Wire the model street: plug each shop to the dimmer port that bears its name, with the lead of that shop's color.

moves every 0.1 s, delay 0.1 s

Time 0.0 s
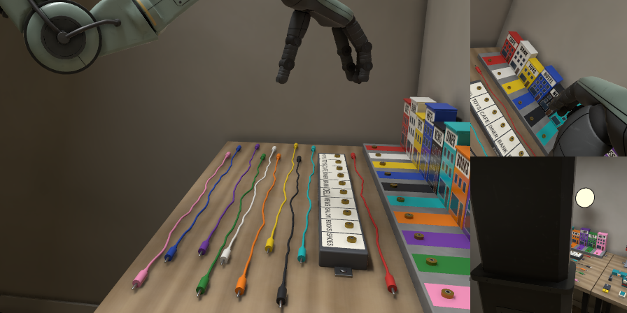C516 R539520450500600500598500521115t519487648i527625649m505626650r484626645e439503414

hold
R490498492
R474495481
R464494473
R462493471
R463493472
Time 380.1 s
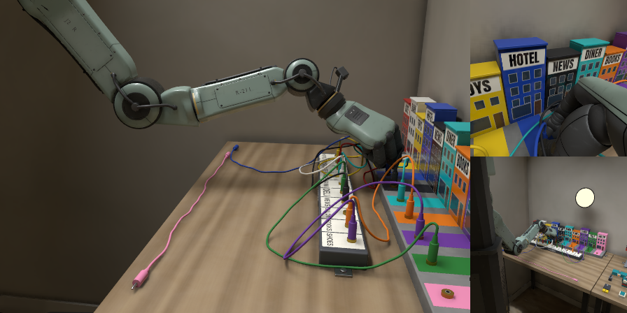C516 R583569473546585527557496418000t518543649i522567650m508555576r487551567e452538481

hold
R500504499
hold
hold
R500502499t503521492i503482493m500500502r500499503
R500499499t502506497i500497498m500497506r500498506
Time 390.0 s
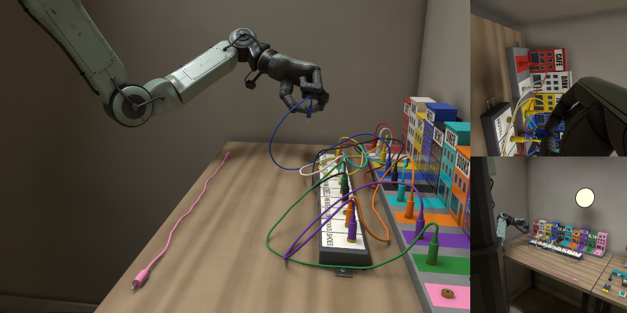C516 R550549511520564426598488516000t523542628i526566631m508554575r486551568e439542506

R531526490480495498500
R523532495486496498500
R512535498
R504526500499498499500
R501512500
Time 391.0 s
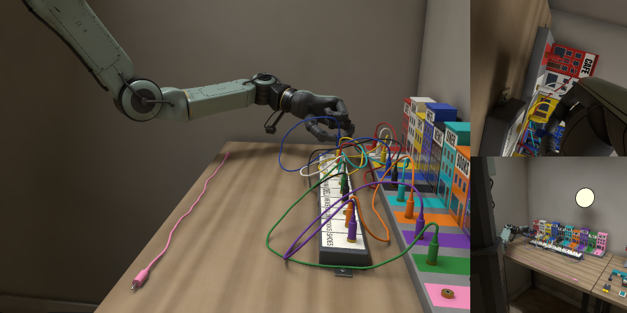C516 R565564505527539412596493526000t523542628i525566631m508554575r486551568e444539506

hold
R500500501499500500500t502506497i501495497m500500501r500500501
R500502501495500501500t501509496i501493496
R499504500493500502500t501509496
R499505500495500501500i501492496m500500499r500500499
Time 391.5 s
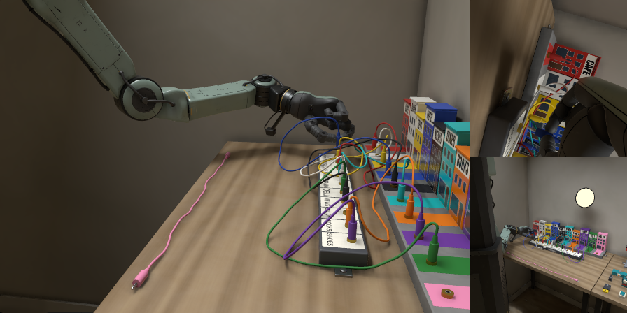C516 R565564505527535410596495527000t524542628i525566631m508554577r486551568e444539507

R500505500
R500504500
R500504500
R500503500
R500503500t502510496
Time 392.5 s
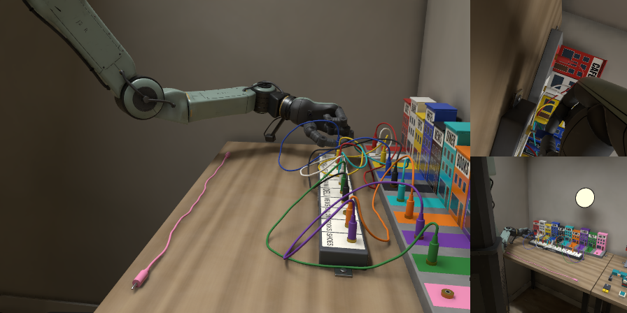C516 R565568505527533410596495527000t523542629i525566631m508554576r486551567e444538508

R500511500500500499500t504523487i504479486
R500511500t505525485i504477484
R500511500
R501508500i505477483
hold
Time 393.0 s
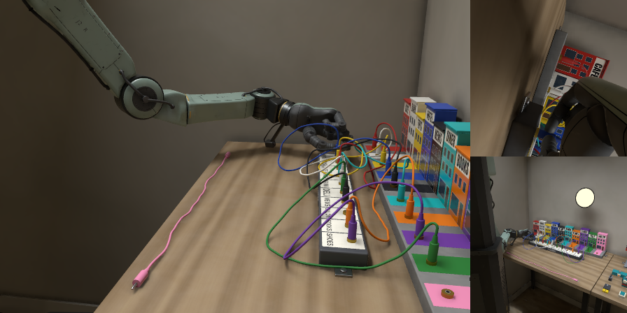C516 R564570505528532409596493527000t521543629i525566632m508554576r486551567e444538508

R501506501
R501503501
hold
hold
R500502501t505519489i504482488
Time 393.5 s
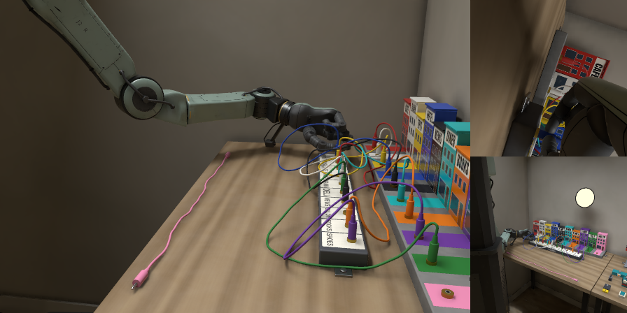C516 R564571505527533410596493527000t521543629i524566632m508554576r486551567e444538508

R499499502t502507497i501493497
R497492508501500500500t500499500i500501500
R493483514503501500500
R486474517509502500500t499499499
R481473514516502501500t500497500i500504499m500499504r500499503
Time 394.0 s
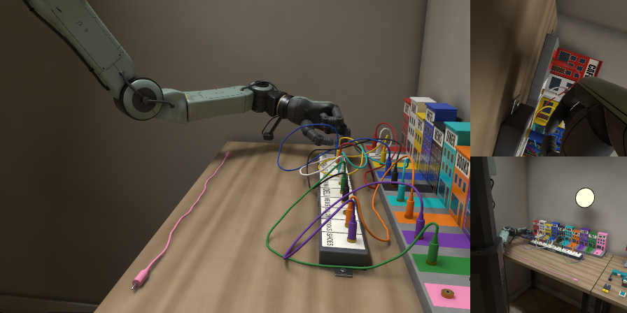C516 R562566509527537411596492526000t521542629i524567632m508554576r486551567e443539508

R478476509520503502500t500494500i499508499m500500507r500498507
R472480505522504502500t501492500i499509499m500500507r500497508
R467485503524504502500t501495500m500500507r500498508
R464491502524505502500t501499500m500499506
R463495501525505503500t500502500m500499505r500500503
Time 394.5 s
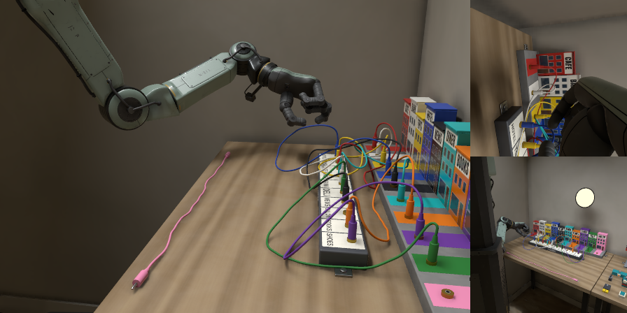C516 R547556514521570432598486516011t522535628i524576631m508553585r486548577e435544505

R464499501525505503500
R465502500525505503500m500500502r500500501
R466504500525505503500
R465505500526505503500
R464507500526505503500
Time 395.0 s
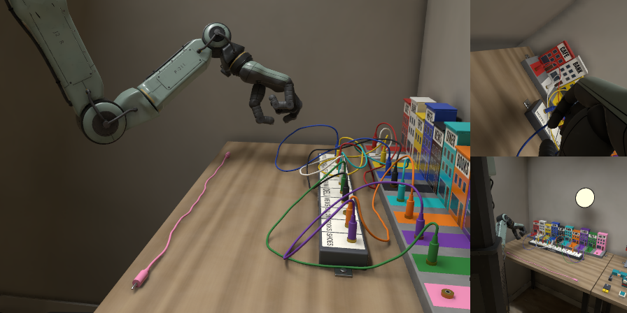C516 R527558517514595471599485501009t522537628i523577631m508552590r486548579e424550497

R464509501525504503500
R464511501525504502500
R463513501526505503500
R461517501526504503500
R464525502523503502500
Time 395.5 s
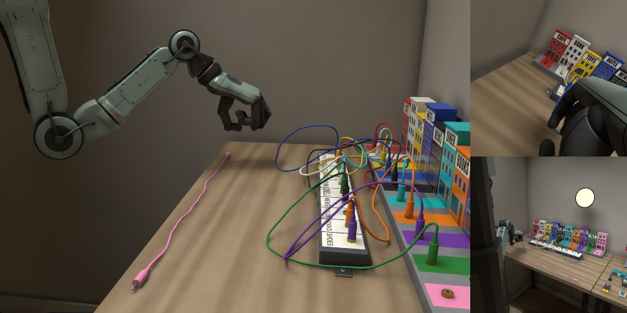C516 R506564520510598519599492487009t522537628i524577631m508552590r486548579e404555485

R471534502516503502500
R481534501509502501500
R491520501
hold
hold
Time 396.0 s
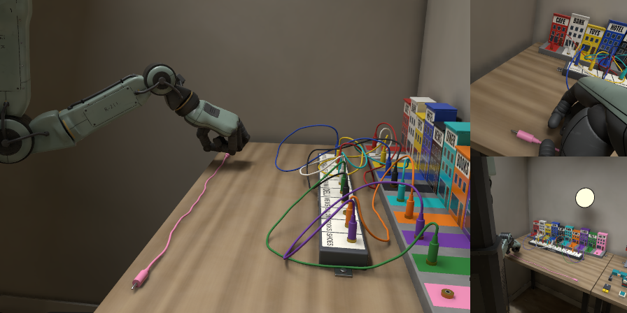C516 R495577522510592539598497483009t522537628i524577631m508552590r486548579e381555477

hold
R502504509
R503509517
R503511516500501501500
R502512510
R501512505500500500500
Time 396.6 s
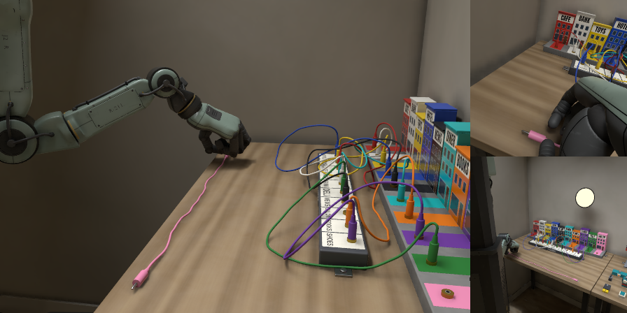C516 R496580527509592538598497482009t522537628i524577631m508552590r486548579e383555477

R500511503
hold
R500504500t500499501
hold
R500504500t500499502
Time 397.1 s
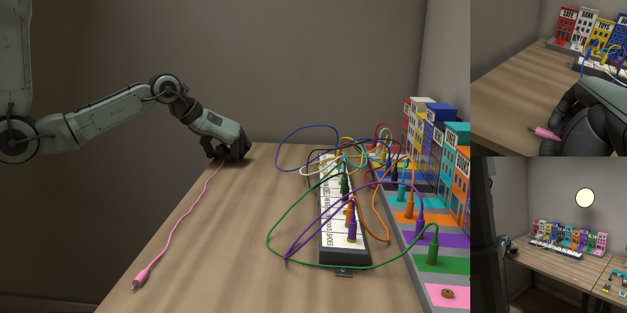C516 R496584529509592538598497482008t522537627i524576631m508552590r486548579e383555477

Ri500498500
Rt500503501i501495500
hold
Ri501495500
Ri500495500
Rt499502501i500495500
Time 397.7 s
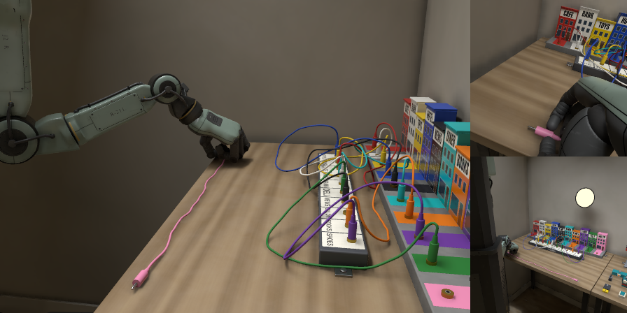C516 R496584529509592538598498482003t523539627i525571631m508552590r486548579e383555477

Ri500495500
Rt499503501i500499500
Rt500501500i501498499m500500499
Rt500504499i501495497m500500496r500501497
R501503500t500507497i501492495r500500496
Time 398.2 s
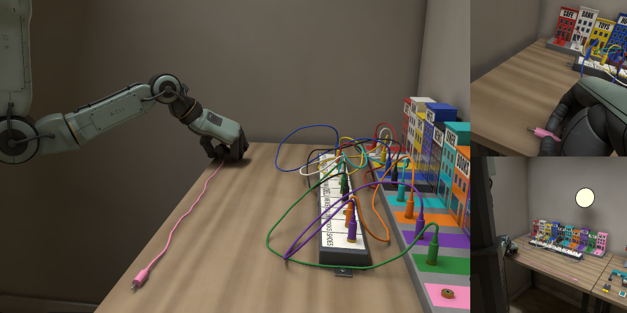C516 R496584529509592538598497482000t523541627i525567631m508552589r486548579e383555477

R501495499i501493496m500500496
R502486498499500500500t500508497i501492496m500500496r500500497
R504473492495499499500t500507498i501494498m500500496r500500497
R507464484490498499500t501504499i501496499m500500496r500500497
R513462471486497498500t501505498m500500496r500501497
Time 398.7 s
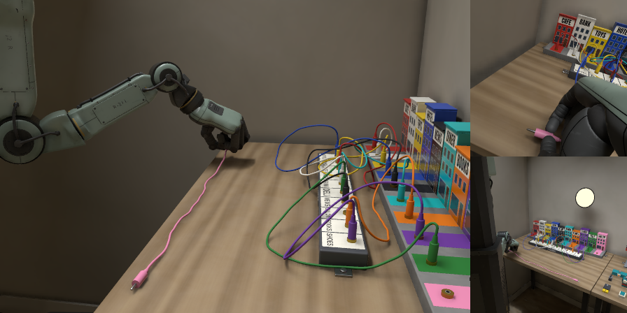C516 R497575526510594533598496483000t522541628i525566630m508552582r486548573e385556478

R519464459482496498500t501506498i501494497m500500496r500501497
R522471452480496498500t501507497i501493496m500500497r500501497
R523477449479495498500t501508497m500501497r500501497
R523482447477495498500t501508496i501492496
R523485446477496497500t501509496r500502498
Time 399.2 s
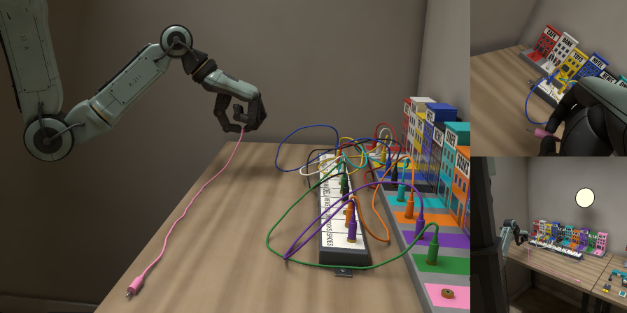C516 R508559500512599500599488494000t522542628i525566631m508553577r486550569e400556483

R523488446477496497500i502491496m500501499
R524489445476495497500
R524491445475495497500
R524492445475495497500
R524493445476495496500
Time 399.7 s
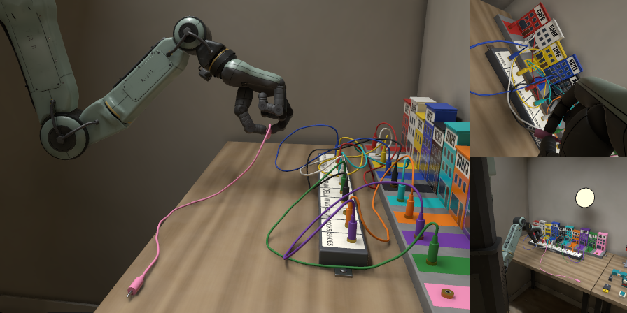C516 R521553468518589459598485510000t522542628i526565631m508554575r486552567e411555482

R524493445476495496500
R524494445476495497500
R524496445477496497500
R525499444478496496500
R527504446479495496500
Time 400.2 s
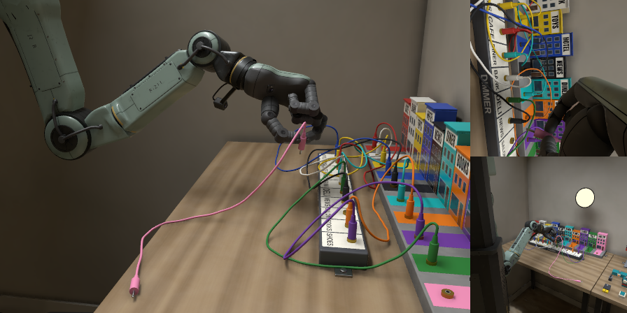C516 R534548436527563427596488525000t522542628i526565631m508554575r486552567e415554478

R532518458480495497500
R534531472482496497500t502510496
R524536487489497498500
R511534497496498499500
R503520500
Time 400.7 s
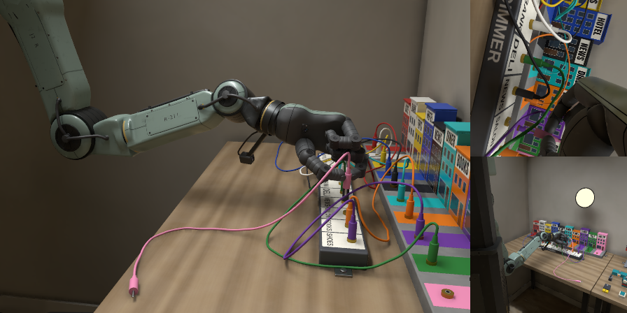C516 R549560418533540415594493533000t523542629i526565631m508554575r486552567e420552475

Rt501508496
Rt501509496i501490495
R500501500t500507497i500493496
Rt500505498i500495497
Rm500500501
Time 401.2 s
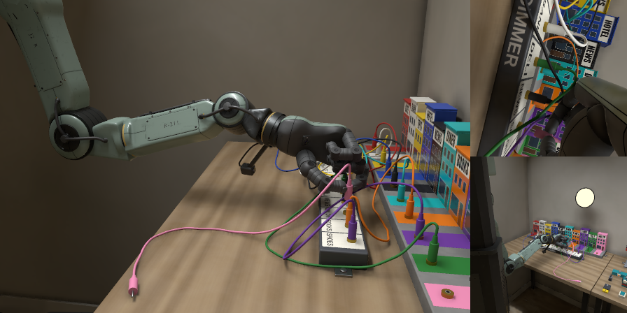C516 R549564418534539415594493534000t522542629i525565632m508554575r486552567e419552475

Rr500500501
Ri501494497
R500501501499500500500t501507497i502493496m500499501
R500502502498500500500t501509496i502491495
R500503502497500499500
R501504501m500500499r500500499
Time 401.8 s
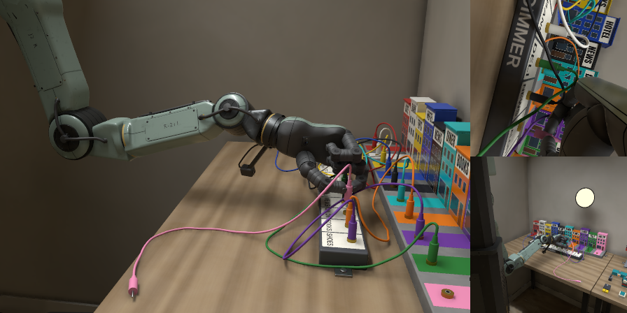C516 R549564418534538414594493534000t522542629i525565632m508554577r486552568e419553475

R500505501t501510496i501490495
R500505500t502512495i502488493
R500504500t502514494i503487492
R500503500t502516492i503485490
R500503501t503517491i504483489
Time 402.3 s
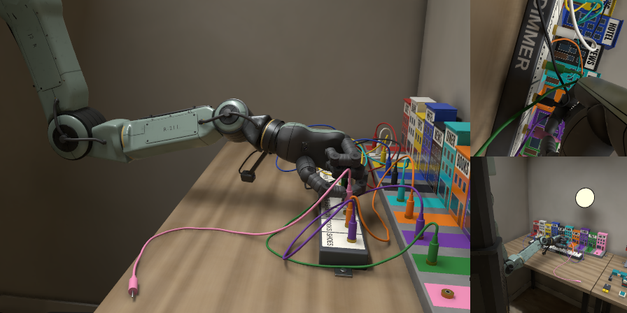C516 R549566419535537414594493534000t522542629i525565632m508554576r486552567e418553475

Rt503519490i504482488
Rm500501500
hold
hold
hold
R500505500500500499500t503522488i504479486
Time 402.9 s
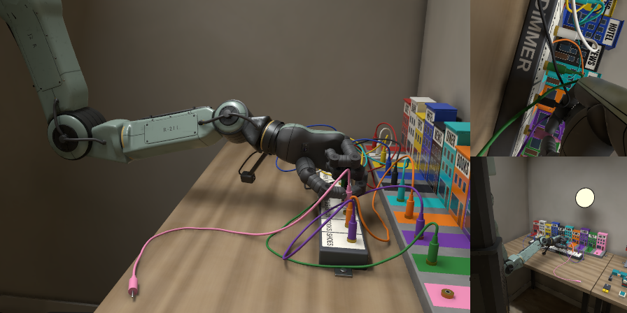C516 R549567419535537414594492534000t522542629i525565632m508554576r486552567e418553475

R500508500501500497500t504525485i505477483
R500511500i505476482
R500513500t504526485
R500514500
R500514500
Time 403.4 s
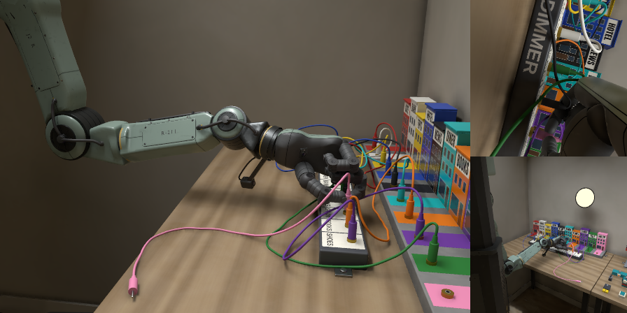C516 R549569419536537414593489535000t519543629i525565632m508554576r486552567e418553475

R500511500
hold
R501507500499501501500
R501505500
hold
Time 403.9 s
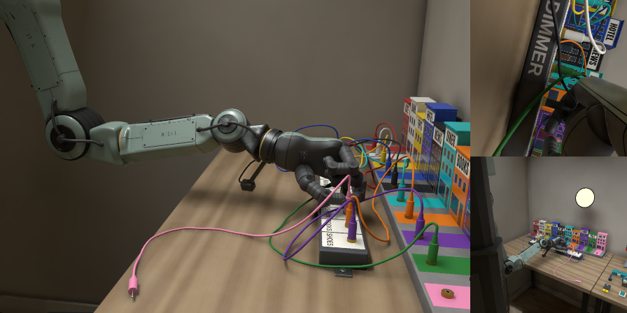C516 R549570419536537414593489534000t519543629i525565632m508554576r486552567e417553475

hold
R500502500t506523487i505478484m500499501r500500501
R500501500t505513493i502489491m500498506r500498505
R500500500t504500499i500504497m500501508r500497509
Rt503495500i499509498m500499511r500500508
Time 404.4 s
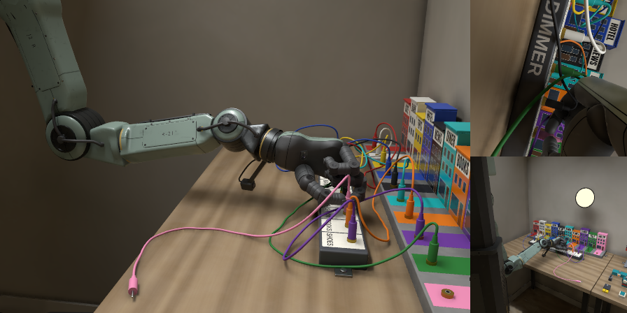C516 R549570419536537414593489534000t520543629i524566632m508553580r486550570e417553475

R500499499500500499500i499509499r500499507
R500498498500500498500t501495500i499508500
R500498498t500498500i499505500m499500502r500499503
hold
Rt500501500
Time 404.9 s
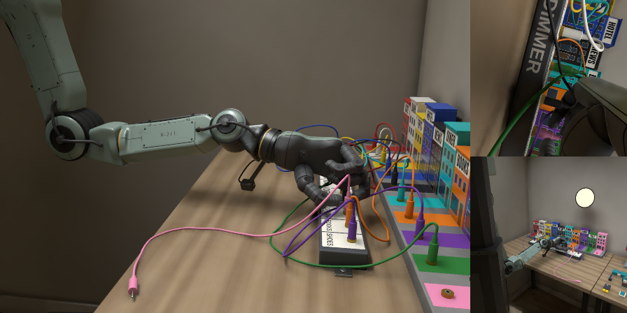C516 R549569418536537415593488534008t522538628i523577630m508552589r486549579e417553475

Ri500499500
Rt500499500i500501500
Ri500500501
R500498501
R498493505
R494487509501501500500i500499500
R489478511505502501500
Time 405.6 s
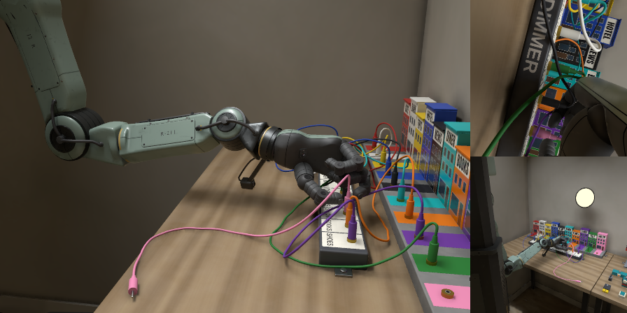C516 R549568419536537414593488534009t522537628i523578631m507552590r486549580e417553475

R483472508510503502500
R474476495515505503500i500499499
R470484484516506504500
R480492487510504502500
R493498495i500499500
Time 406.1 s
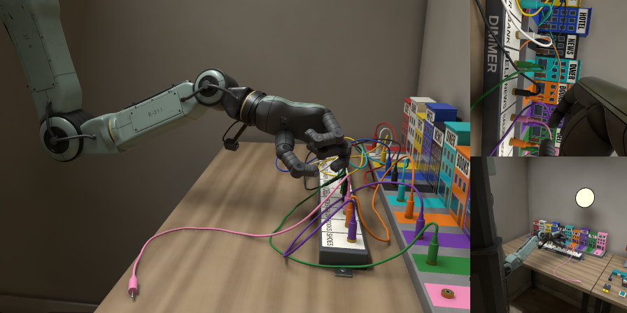C516 R537557419529555422596485525009t522537628i523577630m507552590r486549580e413554475

R499500499
R500500500500500501500
hold
hold
hold
